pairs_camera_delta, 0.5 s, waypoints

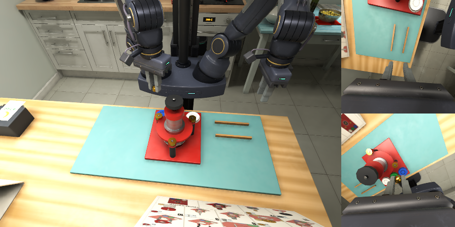R -53 -89 622, 3 68 73, -83 -39 39, 17. L 308 -63 626, 3 68 73, 3 -73 68, 28. Base. Camera 1495, -3 -68 -73

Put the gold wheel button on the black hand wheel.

R: position x=+63 y=+23 z=-62 rotation rx=-0.2 ry=-2.4 rz=-2.3 grip=-17 | L: position x=+0 y=+0 z=+0 | base forward=+0 left=+0 turn_left=+0.0
